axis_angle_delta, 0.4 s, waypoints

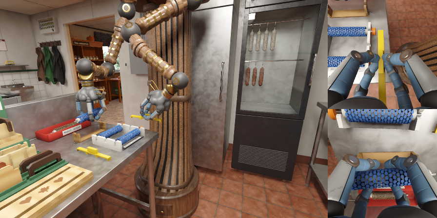R 585 -187 99, 0 0 -100, 66 -75 0, 18, tips 0 -22 175, 20 -1 173, -1 15 173, -15 0 173. L 459 83 111, -7 -73 -68, -75 -41 52, 9, tips 0 12 176, 15 -6 175, 5 -16 174, -10 3 175. Base. Camera 1252 544 390, -88 -39 -26, -40 92 -3

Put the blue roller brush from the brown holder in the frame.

right position: -0.1 9.4 -0.2; rotation: 0.00 0.25 -0.97 1.0; gripper: 0.0; thumb: 0.0 0.3 -0.1; index: -0.4 0.0 -0.1; middle: 0.1 -0.5 -0.2; ring: 0.4 0.0 -0.1
left position: 0.0 0.1 0.0; gripper: 0.0; thumb: 0.8 -3.7 -3.5; index: -4.8 2.2 -4.9; middle: -2.2 4.2 -4.0; ring: 4.3 -2.0 -4.2
base: 0.0 0.0 0.0
